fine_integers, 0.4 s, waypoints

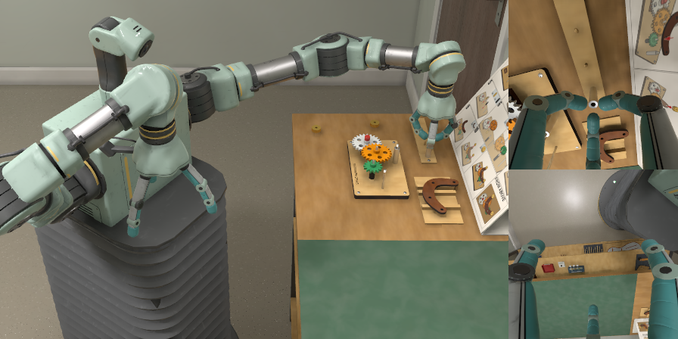R 333 -189 311, 0 0 -100, 0 100 0, 142, tips 0 -82 147, 71 41 147, -71 41 147. L 506 591 53, 0 0 -100, 62 78 0, 19, tips 0 17 133, 15 -9 133, -16 -9 133. Base. Camera 1038 -872 1163, -47 63 -63, 81 59 -1
33299,-18895,31131,-4,-31392,-3,14210,0,-8181,14669,7069,4080,14674,-7069,4079,14675,50571,59091,5300,-10347,-29636,56,1878,0,1680,13270,1514,-893,13312,-1550,-873,13310,0,0,0

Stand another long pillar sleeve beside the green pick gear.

33286,-18877,31134,-2,-31401,-15,14210,0,-8180,14669,7067,4080,14675,-7068,4078,14675,50599,59111,4106,-10357,-29639,61,0,0,1137,13266,767,-448,13310,-802,-426,13309,21,5,-2
